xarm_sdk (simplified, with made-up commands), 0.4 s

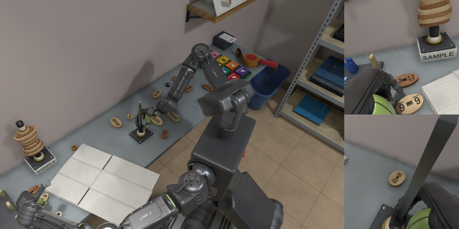R 442 -62 67, 9 37 -92, 97 -26 -1, 23, tips 15 28 125, 24 66 125, 7 67 125, -10 43 56, -22 42 51. L 600 470 47, 3 -37 -93, -100 -6 -1, 33, tips 15 -13 124, 15 -80 126, 7 -43 74, -10 -40 66, -21 -39 59. Base. Camera -45 650 1123, 27 -61 -74, -88 -47 6
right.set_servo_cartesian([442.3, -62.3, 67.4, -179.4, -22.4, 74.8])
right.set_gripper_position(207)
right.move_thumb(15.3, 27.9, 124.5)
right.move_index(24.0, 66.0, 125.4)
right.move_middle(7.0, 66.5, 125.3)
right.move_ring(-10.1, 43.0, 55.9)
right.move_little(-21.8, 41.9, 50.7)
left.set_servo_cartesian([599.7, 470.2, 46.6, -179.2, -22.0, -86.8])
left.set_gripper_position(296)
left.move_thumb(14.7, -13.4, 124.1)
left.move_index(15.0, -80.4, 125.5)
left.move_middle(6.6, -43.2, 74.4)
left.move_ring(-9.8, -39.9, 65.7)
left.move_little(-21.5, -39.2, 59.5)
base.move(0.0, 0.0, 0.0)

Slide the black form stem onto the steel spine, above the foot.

right.set_servo_cartesian([437.4, -78.2, 75.7, -179.4, -22.3, 74.8])
right.set_gripper_position(378)
right.move_thumb(14.6, 17.0, 124.7)
right.move_index(23.9, 76.8, 125.3)
right.move_middle(7.0, 75.1, 125.3)
right.move_ring(-10.1, 42.0, 57.9)
right.move_little(-21.3, 41.6, 50.8)
left.set_servo_cartesian([599.6, 470.0, 46.8, -179.2, -22.0, -86.9])
left.set_gripper_position(295)
left.move_thumb(14.8, -12.7, 124.1)
left.move_index(15.0, -80.3, 125.6)
left.move_middle(6.6, -43.2, 74.5)
left.move_ring(-9.9, -39.9, 65.7)
left.move_little(-21.3, -39.2, 59.6)
base.move(0.0, 0.1, 0.0)
